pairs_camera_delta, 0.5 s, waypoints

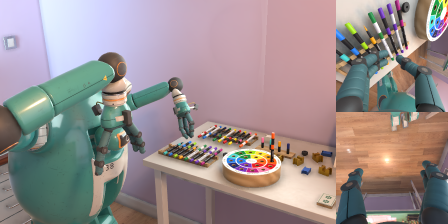R -122 116 987, 4 94 33, 60 -29 75, 126, tips 0 -75 146, 12 74 147, -12 74 147. L 97 99 1714, 27 94 -19, 34 -28 -90, 16, tips 0 17 146, 12 -16 146, -12 -16 147. Base. Camera 764, -5 -94 -33

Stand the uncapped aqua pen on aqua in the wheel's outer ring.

R: position x=+0 y=+0 z=+0 rotation rx=-0.1 ry=-0.1 rz=+0.1 | L: position x=-79 y=+30 z=+66 rotation rx=+1.3 ry=-25.0 rz=+5.5 grip=-1 index index_x=+0 index_y=+1 index_z=+0 middle middle_x=+0 middle_y=+0 middle_z=+0 | base forward=+0 left=+0 turn_left=+0.0
